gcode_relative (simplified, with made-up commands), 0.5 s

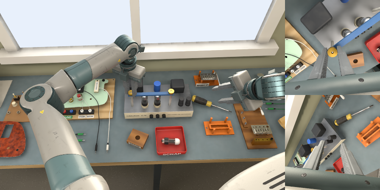R 590 -120 244, 51 33 -79, -65 -45 -61, 44. L 671 235 164, 0 0 -100, -47 -88 0, 25. Base. Camera 39 163 957, 61 2 -79, 0 -100 -3

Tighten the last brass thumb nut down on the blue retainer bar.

T1 G91 G1 X-0.1 Y-0.3 Z0.0
T2 G91 G1 X-0.2 Y-0.3 Z-0.1 A-0.1 B-0.1 C-53.5 S0.0
